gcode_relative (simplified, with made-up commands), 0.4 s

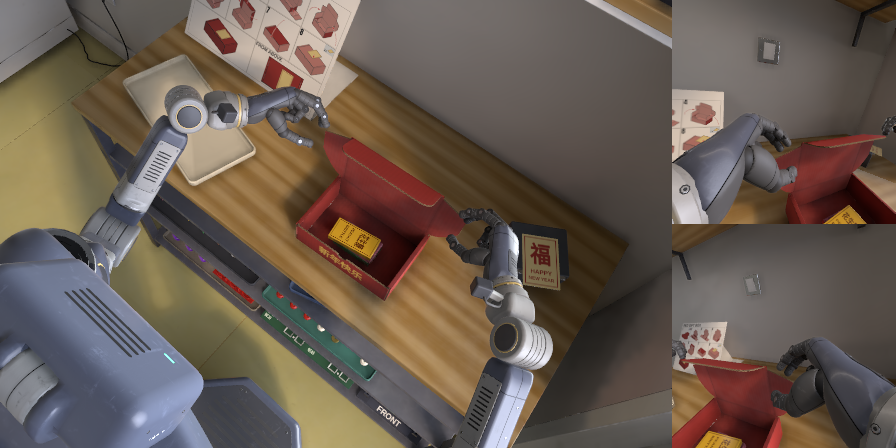R 603 -145 1048, 18 78 -60, 93 6 35, 30, tips 14 24 124, 24 70 125, 6 69 125, -10 40 66, -21 39 59. L 582 180 1048, 27 -75 -60, -94 -6 -35, 30, tips 14 -25 124, 23 -70 126, 6 -70 125, -10 -41 66, -21 -39 59. Base. Camera 104 -196 1889, 38 23 -89, 65 -76 8

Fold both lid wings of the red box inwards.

T1 G91 G1 X27.8 Y-21.9 Z-18.8 A-1.1 B18.2 C-0.3 S30.3
T2 G91 G1 X24.1 Y25.5 Z-18.9 A-1.3 B18.5 C-0.3 S29.9
